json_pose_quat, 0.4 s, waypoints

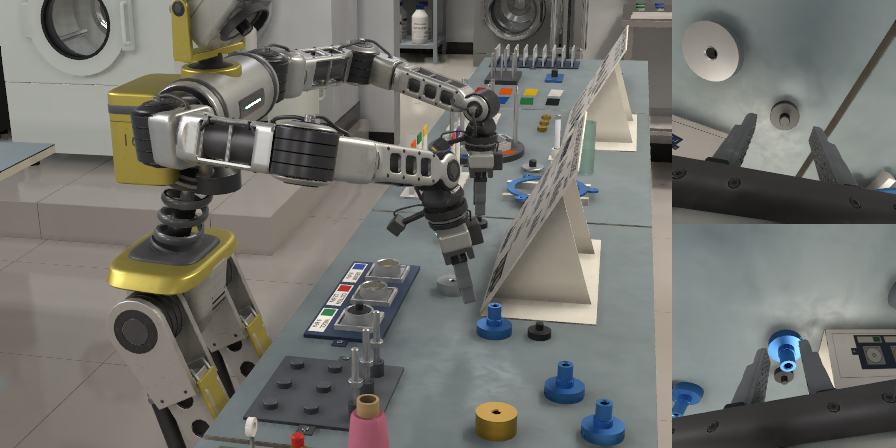R 500 -89 897, 23 9 -97, -30 95 1, 34. L 435 443 870, 0 0 -100, -21 98 0, 60. Base. Camera 768 -1701 1567, -27 91 -32, 96 28 -2
{"right": {"position": [0.500, -0.089, 0.897], "rotation": [0.121, -0.150, 0.981, 0.025], "gripper": 0.034}, "left": {"position": [0.435, 0.443, 0.870], "rotation": [0.000, 0.106, -0.994, 0.001], "gripper": 0.060}, "base": [0.000, 0.000, 0.000]}

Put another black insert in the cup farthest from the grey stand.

{"right": {"position": [0.606, -0.079, 0.886], "rotation": [0.200, -0.203, 0.958, 0.040]}, "left": {"position": [0.435, 0.442, 0.871]}}
